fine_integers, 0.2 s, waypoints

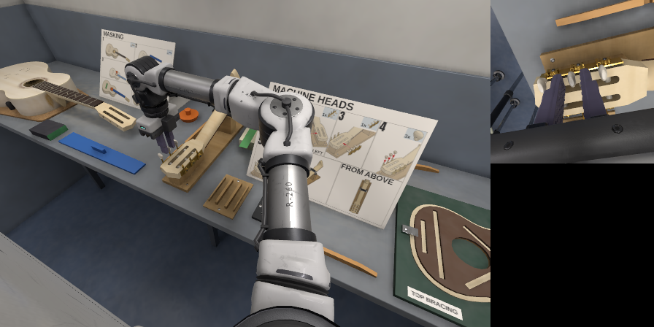R 607 479 964, 0 -1 -100, 100 0 0, 19. Camera 242 36 1416, 63 31 -71, 45 -90 0
60671,47922,96381,22236,22131,-92,1946

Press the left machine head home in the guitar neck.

60672,47911,96278,22220,22130,-87,1946
